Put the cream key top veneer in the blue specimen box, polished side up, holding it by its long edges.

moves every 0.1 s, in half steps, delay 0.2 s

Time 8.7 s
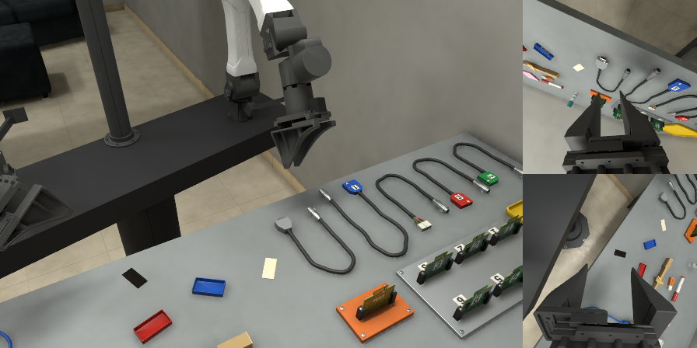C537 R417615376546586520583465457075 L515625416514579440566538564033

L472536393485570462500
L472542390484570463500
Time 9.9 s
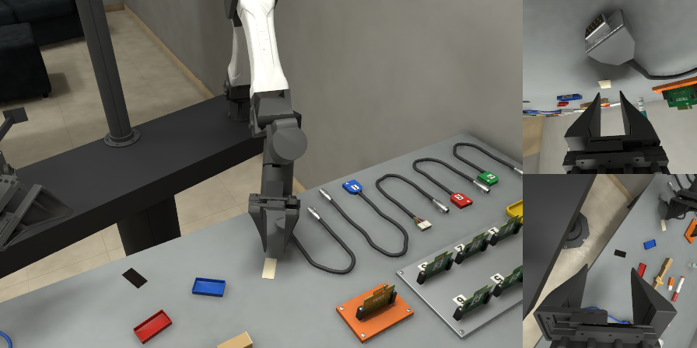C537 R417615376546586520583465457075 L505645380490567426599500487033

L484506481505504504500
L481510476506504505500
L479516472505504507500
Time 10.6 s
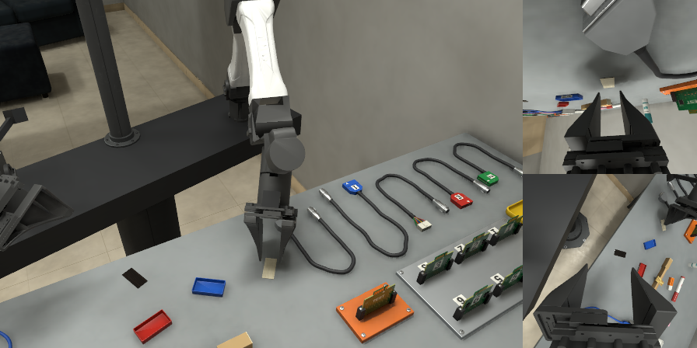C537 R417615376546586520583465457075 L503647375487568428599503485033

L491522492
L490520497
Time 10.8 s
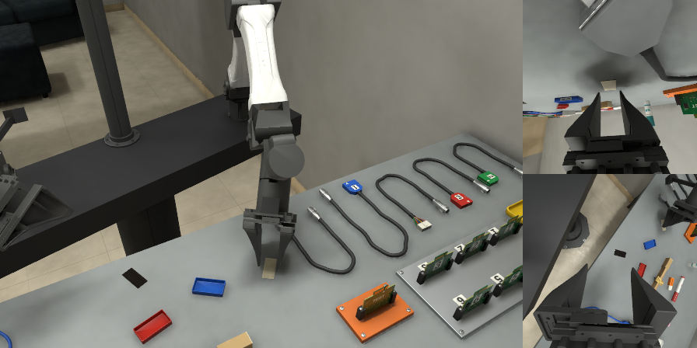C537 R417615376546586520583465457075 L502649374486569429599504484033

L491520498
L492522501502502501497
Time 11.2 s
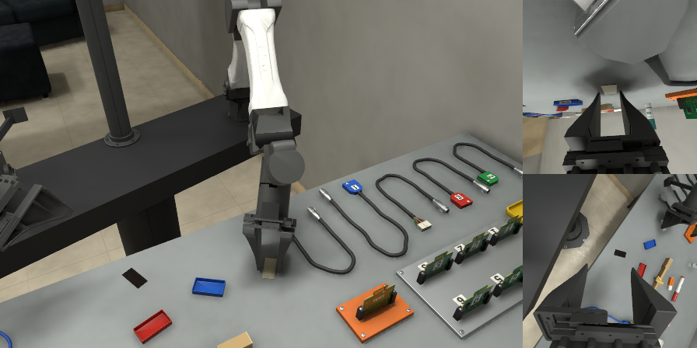C537 R417615376546586520583465457075 L502650374486569429599504484033

hold
L491524505504502501497
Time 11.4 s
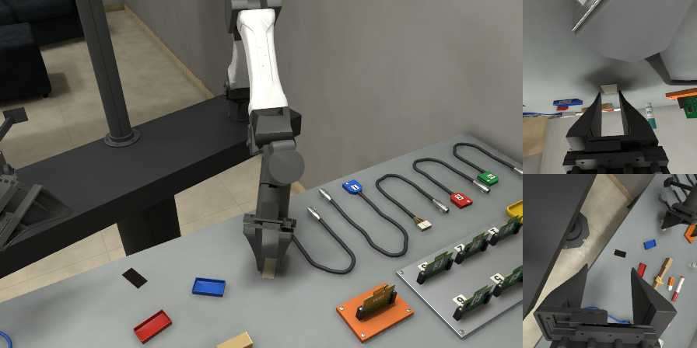C537 R417615376546586520583465457075 L502650373486569429599504484030

hold
L493524505504502501497
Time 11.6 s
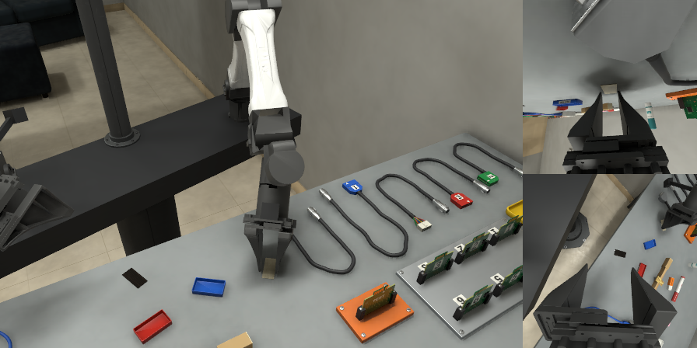C537 R417615376546586520583465457075 L502650373486569429599504484027

hold
hold
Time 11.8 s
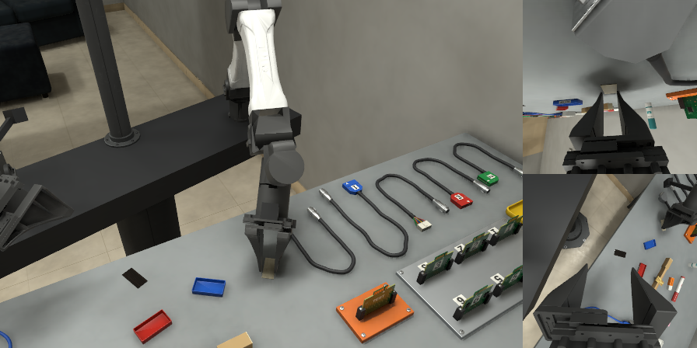C537 R417615376546586520583465457075 L502650373485569429599504484024

L494516508504498501500
L494508510501494498500
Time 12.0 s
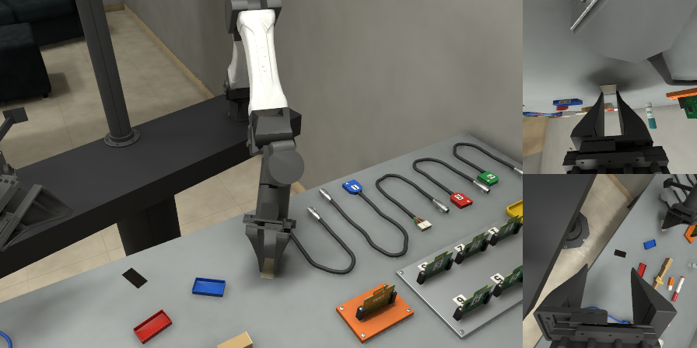C537 R417615376546586520583465457075 L502650373485569429599504483022

L492506519504490498500
L484506531507486498500
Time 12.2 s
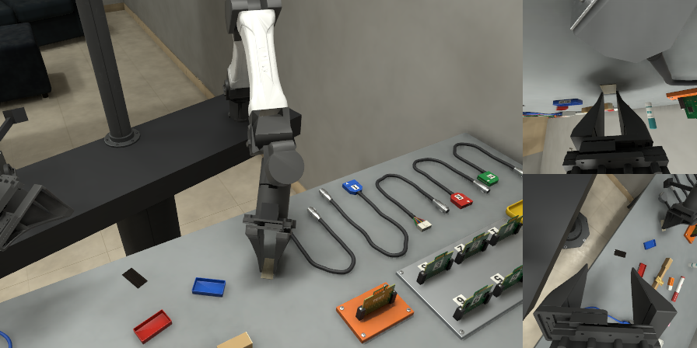C537 R417615376546586520583465457075 L502650373485569429599504484022

L481508541510482501500
L477510549512478502500
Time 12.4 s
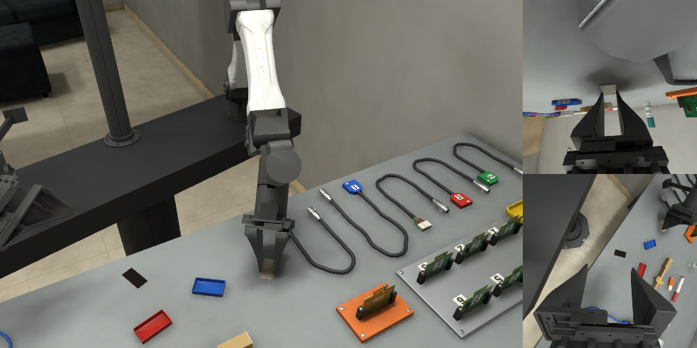C537 R417615376546586520583465457075 L502650373488568428599503486022

L476512553513476500500
L476512556514476502500
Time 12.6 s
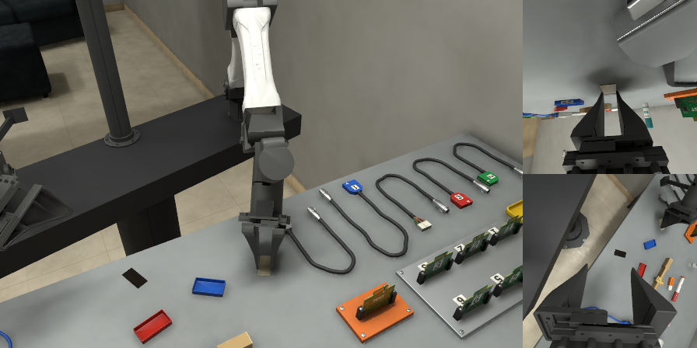C537 R417615376546586520583465457075 L500650375492569428600503491022

L477514559516476503500
L478512560516474503500
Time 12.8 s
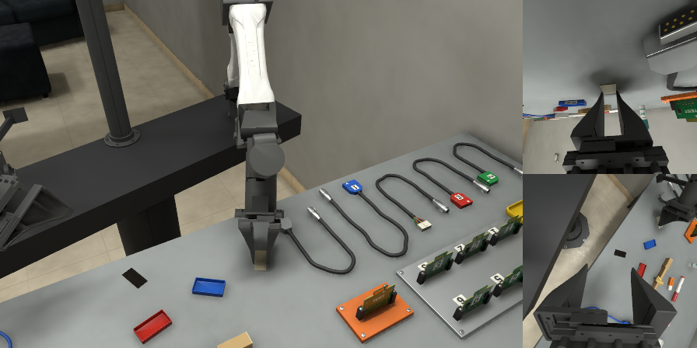C537 R417615376546586520583465457075 L498650379496571430600504499022

L477512562517474501500
L477512562516476503500
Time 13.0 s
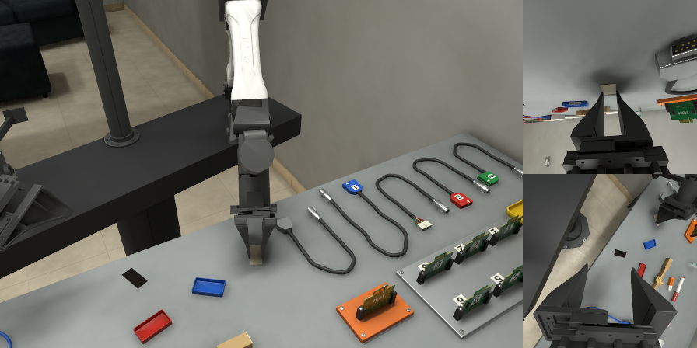C537 R417615376546586520583465457075 L496650382501573431600505506022

L475512560516476503500
L475514560516476503500
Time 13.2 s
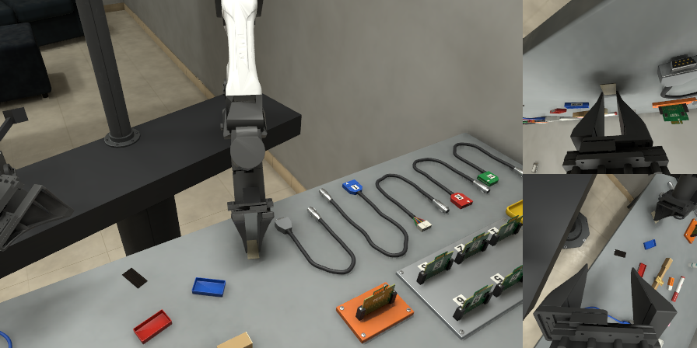C537 R417615376546586520583465457075 L494650386506575434599505515022

L475514560516476503500
L477516564515476504500
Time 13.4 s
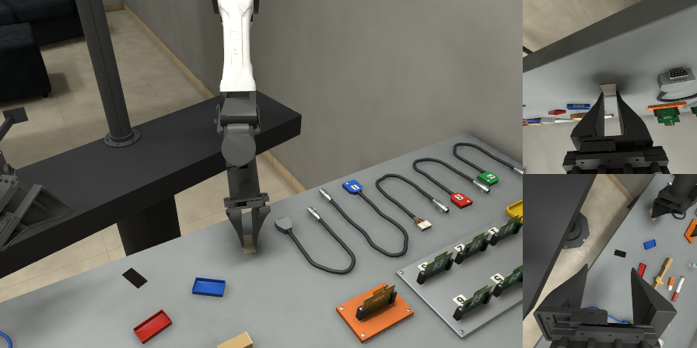C537 R417615376546586520583465457075 L492651390510576436597506522022

L479516566516476506500
L479516566517476504500
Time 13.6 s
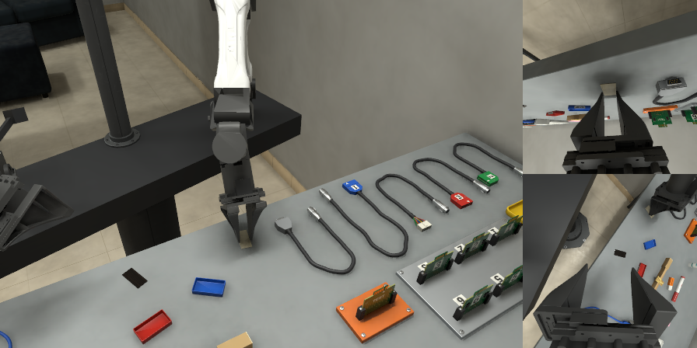C537 R417615376546586520583465457075 L490651393514578439595506529022

L480516564517478504500
L481516563516480503500
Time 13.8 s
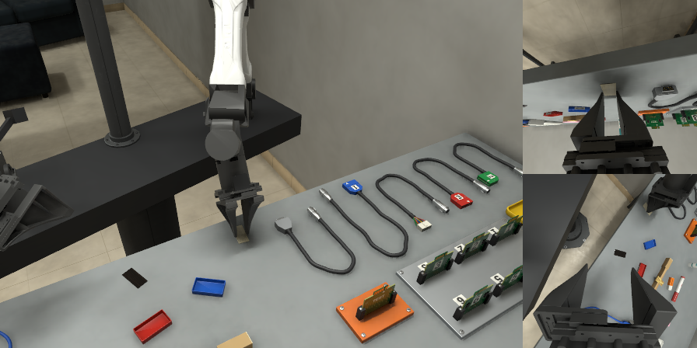C537 R417615376546586520583465457075 L488651397517579442593507537022

L485514555515484504500
L488512545513488503500
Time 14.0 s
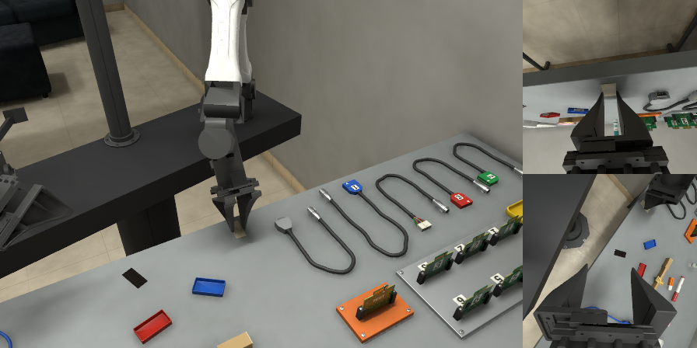C537 R417615376546586520583465457075 L486651401520581445590507544022

L492512535512492502500
L494512529
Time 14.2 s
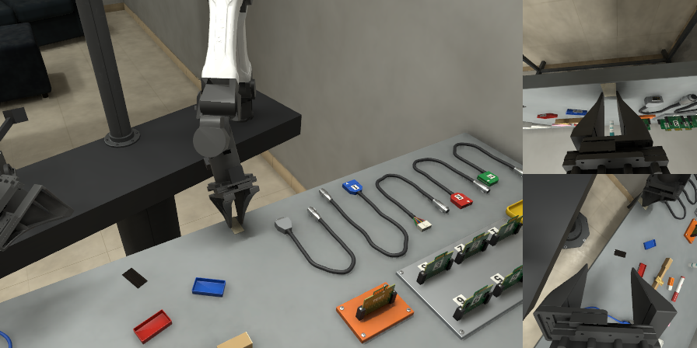C537 R417615376546586520583465457075 L485651404522582448587507549022

hold
hold
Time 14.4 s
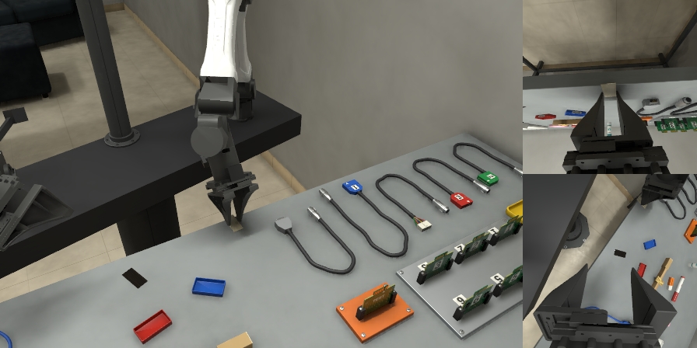C537 R417615376546586520583465457075 L484651405523583449586507551022

L497510526509500502497
L493512530509502502496
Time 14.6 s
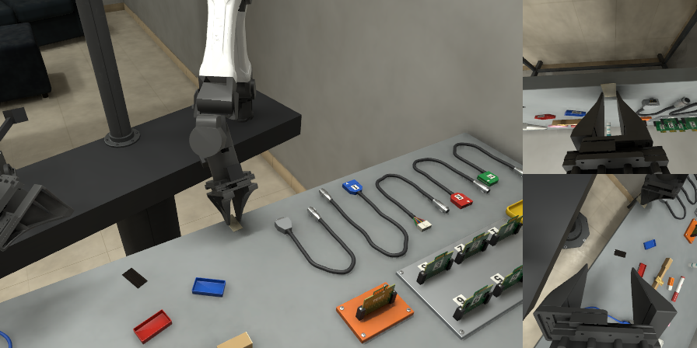C537 R417615376546586520583465457075 L484651405523583450585507552022

L486512532509502505509
L486510532
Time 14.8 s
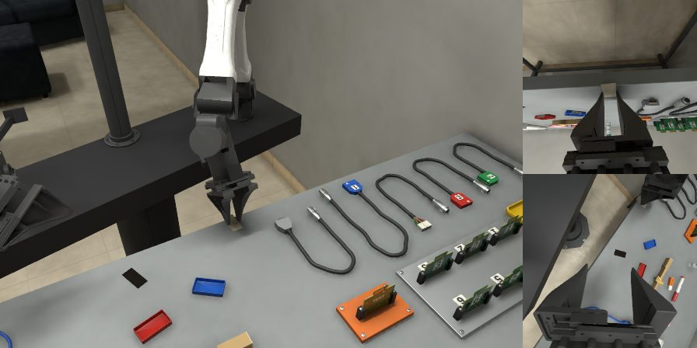C537 R417615376546586520583465457075 L484651406523583450585507552022

L490510531507500501519
L494510529
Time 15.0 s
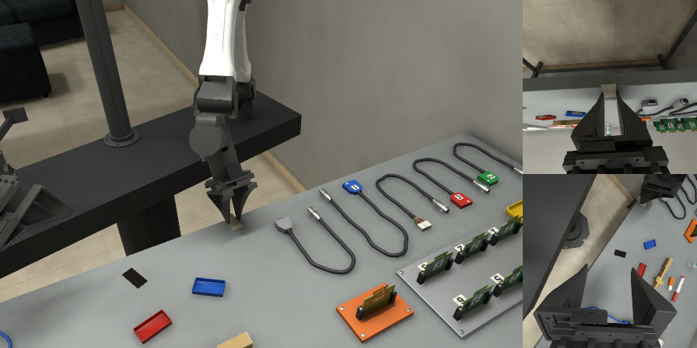C537 R417615376546586520583465457075 L484651407523584450586507551021

hold
hold
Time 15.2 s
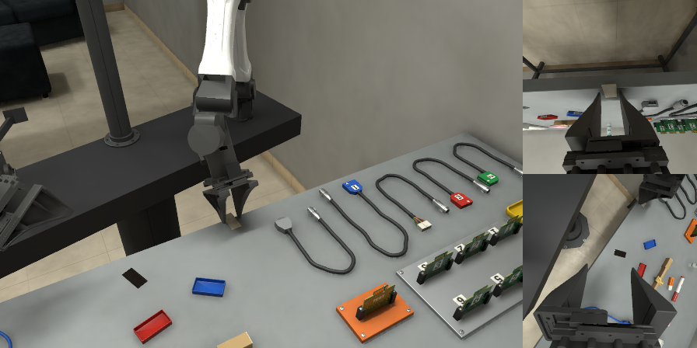C537 R417615376546586520583465457075 L483651407522584450586508551040

L498508522
L498494509503500500500
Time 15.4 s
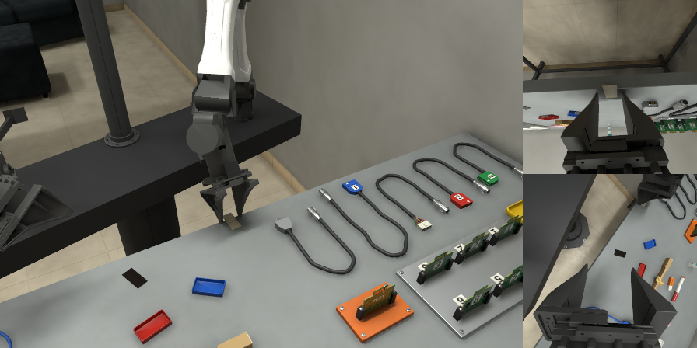C537 R417615376546586520583465457075 L482651408522583449586508551040

L495478496498500499500
L493478502501500498500
L488484511503498500500
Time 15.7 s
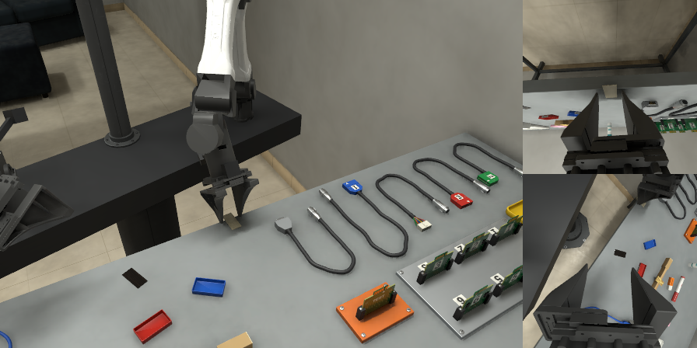C537 R417615376546586520583465457075 L483651408522583449586508551040

L487500518506498500500
L487514518506498500500
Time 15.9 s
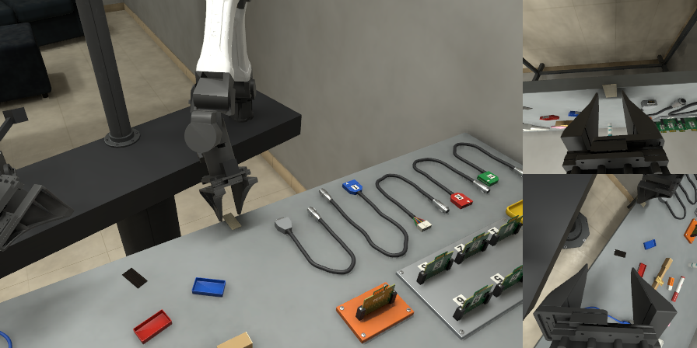C537 R417615376546586520583465457075 L482650409523584451586506551040

L491518511506500500500
L495520506504500501500
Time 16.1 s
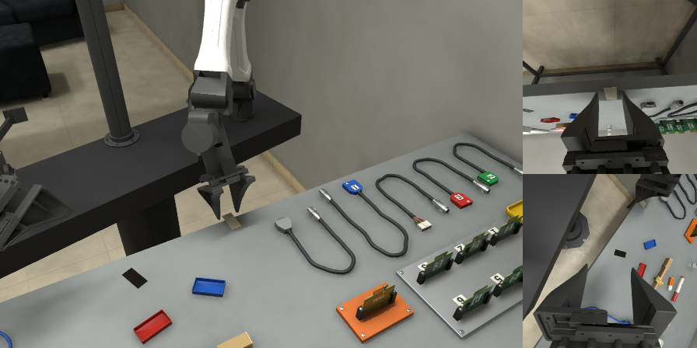C537 R417615376546586520583465457075 L481651410523585453586506551040

L499518504
L497514503
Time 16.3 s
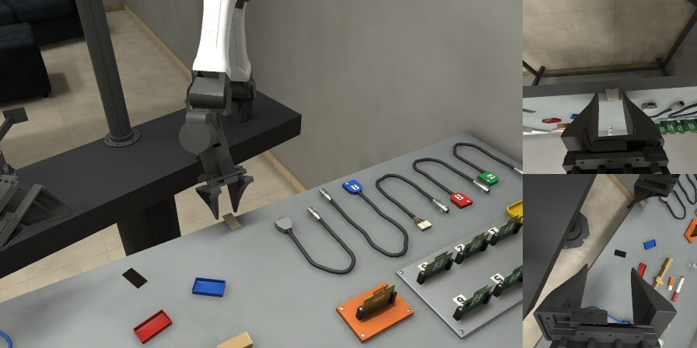C537 R417615376546586520583465457075 L480651411522585453586506551040

hold
hold
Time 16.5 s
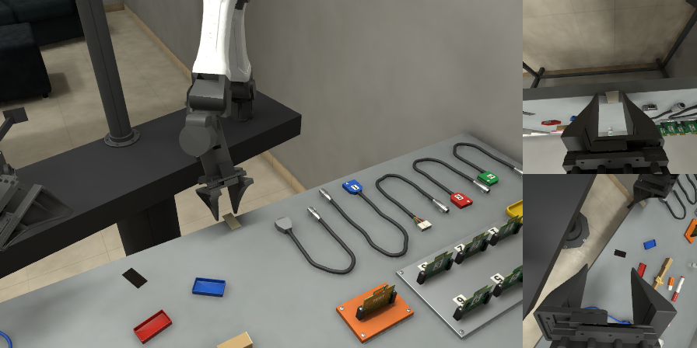C537 R417615376546586520583465457075 L480652411522586454586505551040

L499506502502500501497
L499506502502500501496
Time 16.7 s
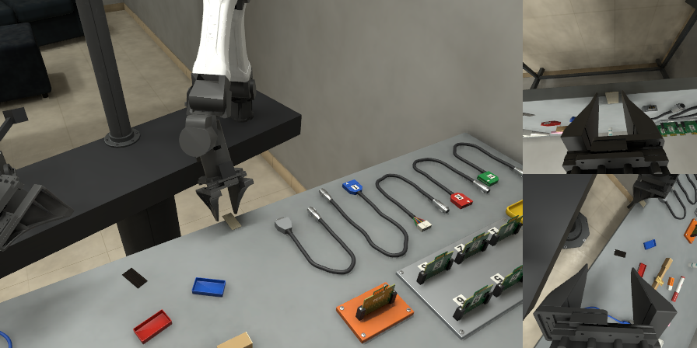C537 R417615376546586520583465457075 L480652411522586454586505551040

hold
L496506502502500501497
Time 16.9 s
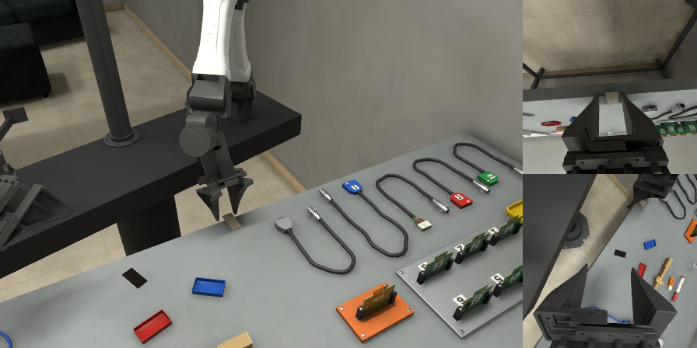C537 R417615376546586520583465457075 L480652411523586454586505551036

hold
L499506502502500501497
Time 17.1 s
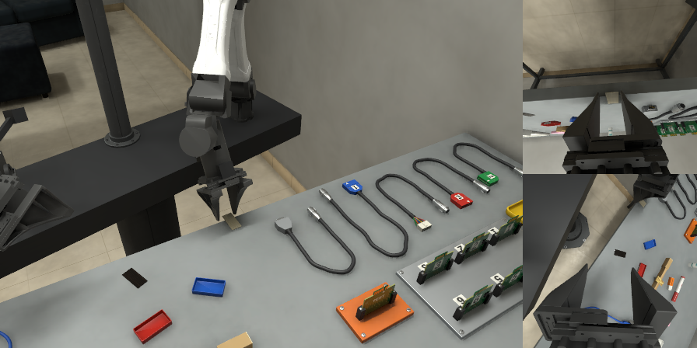C537 R417615376546586520583465457075 L480652411522586454586505551033

hold
L496506502502500501497
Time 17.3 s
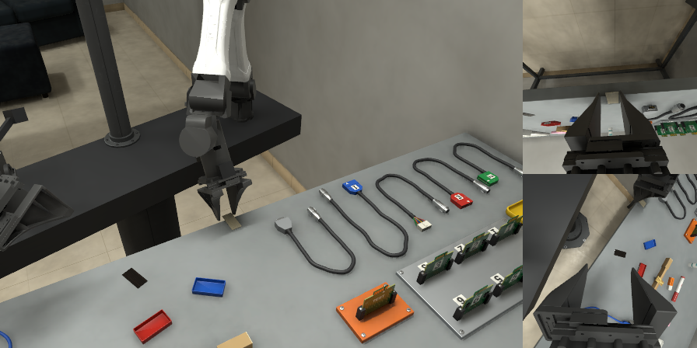C537 R417615376546586520583465457075 L480652411522586454586505551030

hold
L499506502502500501497
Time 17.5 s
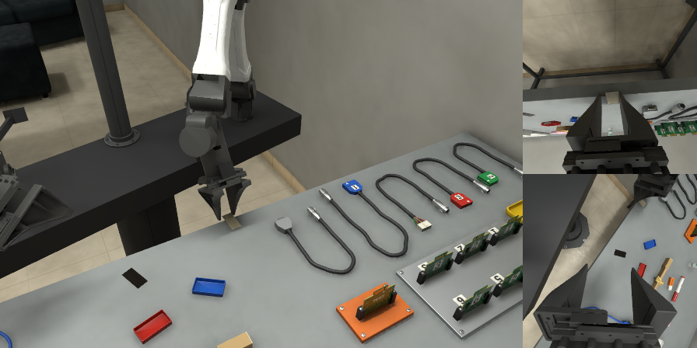C537 R417615376546586520583465457075 L480652411522586454586505551027

hold
L496506502502500501497
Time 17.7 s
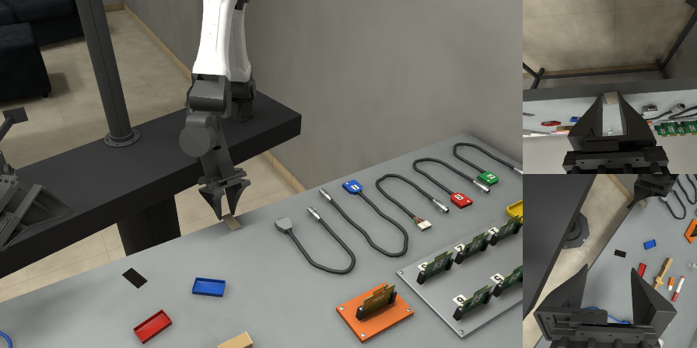C537 R417615376546586520583465457075 L480652411522586454586505551024

hold
L499506502502500501497
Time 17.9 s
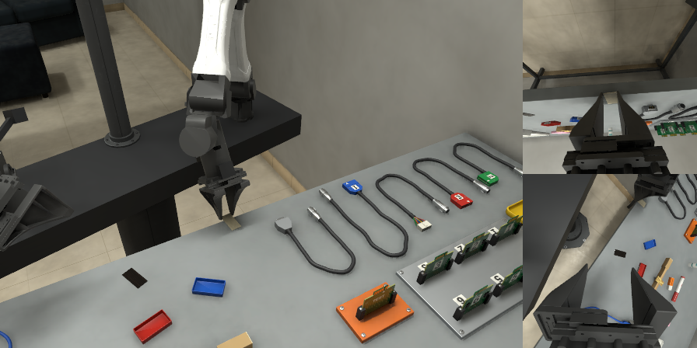C537 R417615376546586520583465457075 L480652411522586454586505551022

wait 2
L497504500500500500496
L498488493499500502509
L500472484496498502500
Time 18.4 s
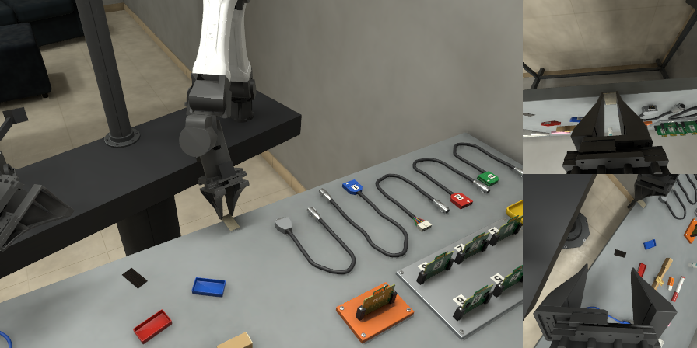C537 R417615376546586520583465457075 L480652411522586454586505551021

L496466471499488504500
L493466455501476508500
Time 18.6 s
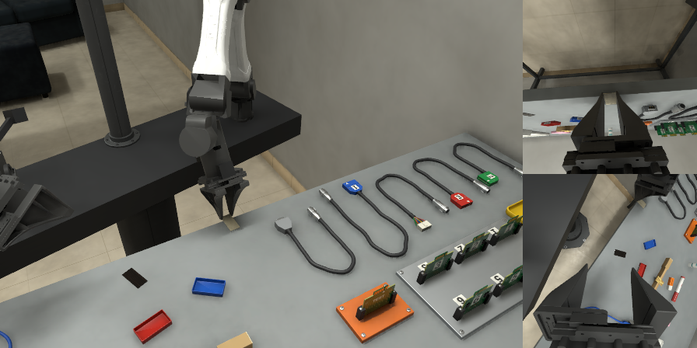C537 R417615376546586520583465457075 L480652411523586454586505552021

L486464436503464513500
L481466426504456517500
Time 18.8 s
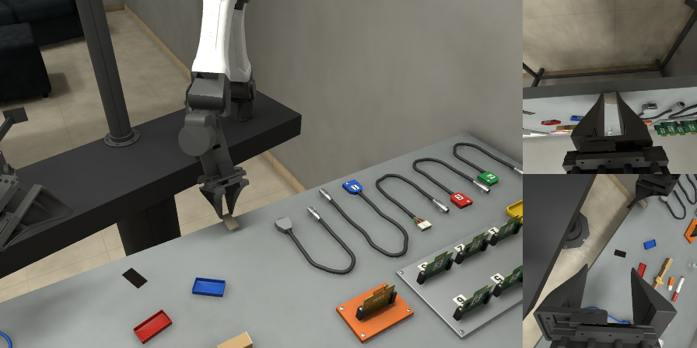C537 R417615376546586520583465457075 L480650410523587455584505553022

L481472424507452519500
L479480425509452521500
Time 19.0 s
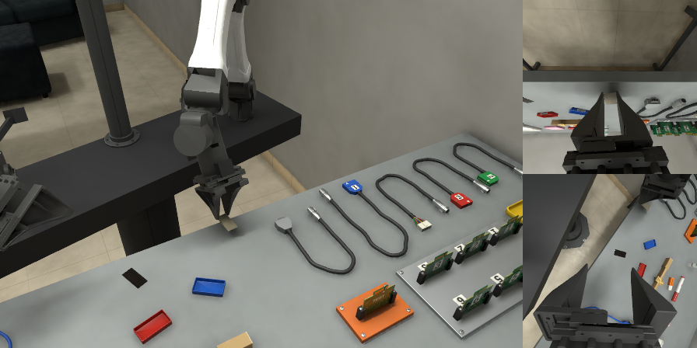C537 R417615376546586520583465457075 L479646404523587458578509561022

L479490422508450522500
L477496418506450521500
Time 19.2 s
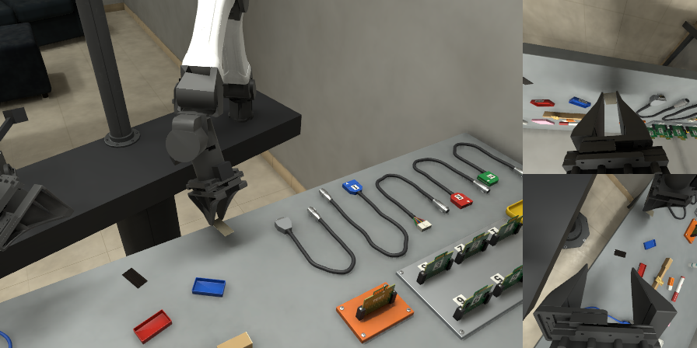C537 R417615376546586520583465457075 L476643397524589462568513572022

L479498417507450519500
L480498418507450519500
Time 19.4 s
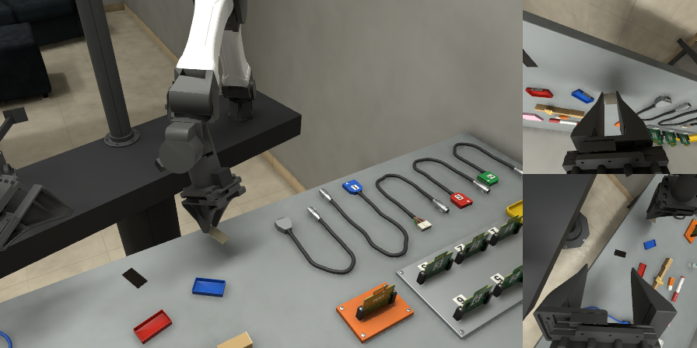C537 R417615376546586520583465457075 L474641389523592467555515582022

L484504426507454519500
L488512440507460516500
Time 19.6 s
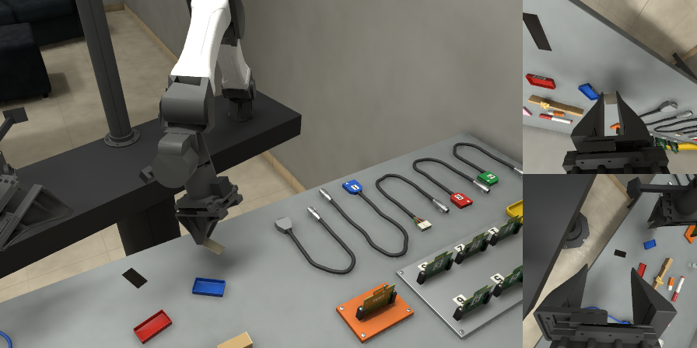C537 R417615376546586520583465457075 L472641381522593472540517590022

L494520458508470512500
L499524473506478508500
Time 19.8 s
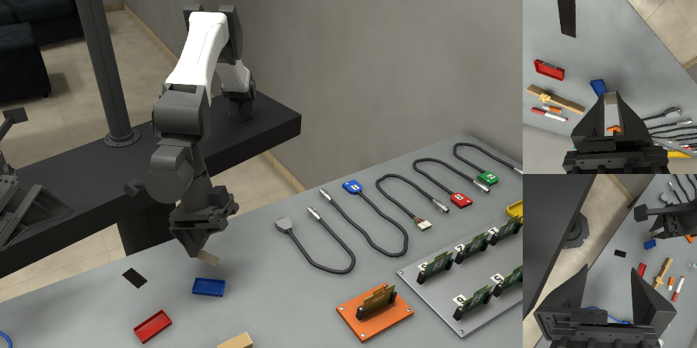C537 R417615376546586520583465457075 L470640374520595476525519595022

L503520487506486505500
hold
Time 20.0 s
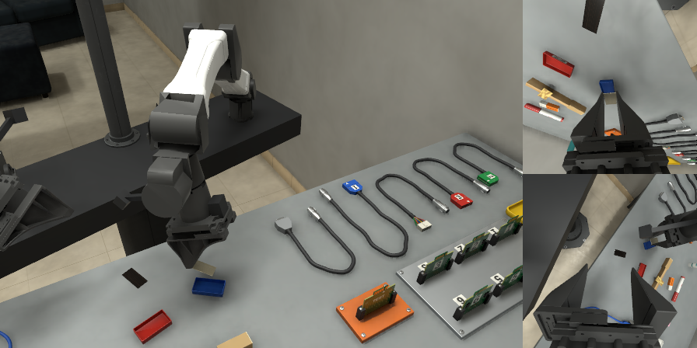C537 R417615376546586520583465457075 L469640369518596479515519597022

hold
hold
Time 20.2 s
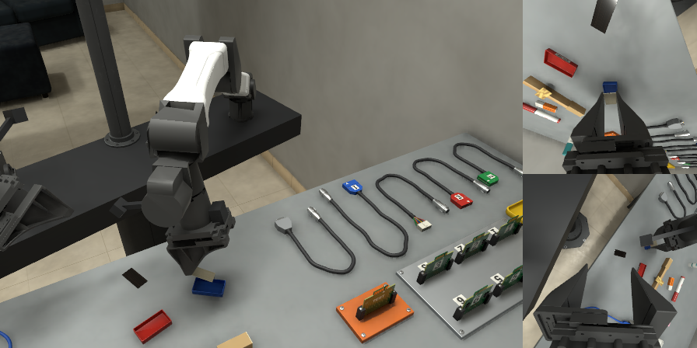C537 R417615376546586520583465457075 L469642367518596481510518598022

L508516499502498504500
L513522497502500507500
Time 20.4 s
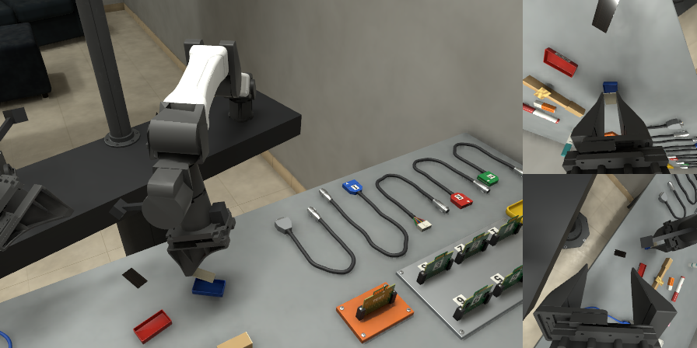C537 R417615376546586520583465457075 L469642367518597481510517598022

L517516496499500507500
L515500494496502507500
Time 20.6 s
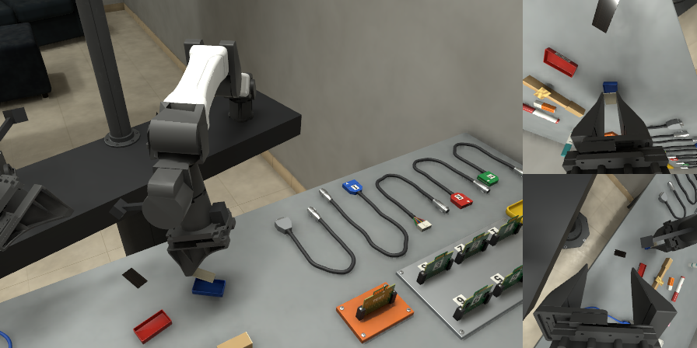C537 R417615376546586520583465457075 L469642367517597481509518598022

L509496495495502506500
L507490495
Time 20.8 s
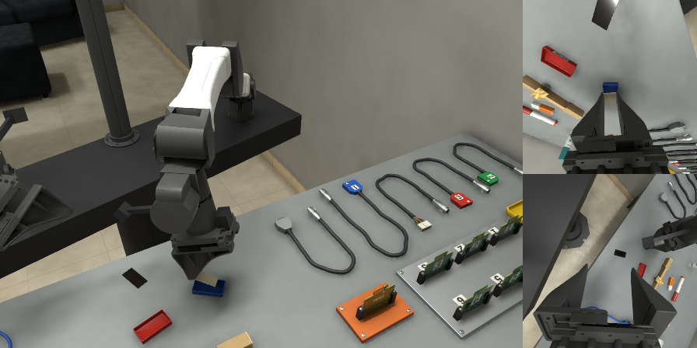C537 R417615376546586520583465457075 L471644366515597481509518598022

hold
hold
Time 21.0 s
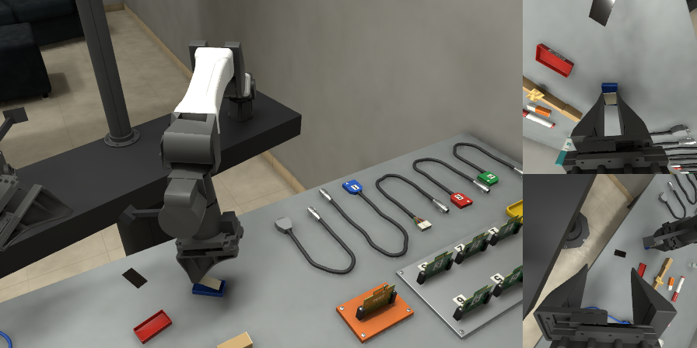C537 R417615376546586520583465457075 L472646366513597481509518598022

hold
L502492494499500502500
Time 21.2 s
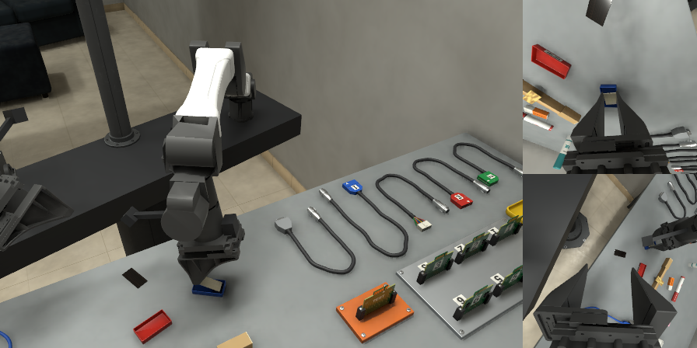C537 R417615376546586520583465457075 L472647366513597481509518598022

L504504495502500501500
L504508493
L505512494
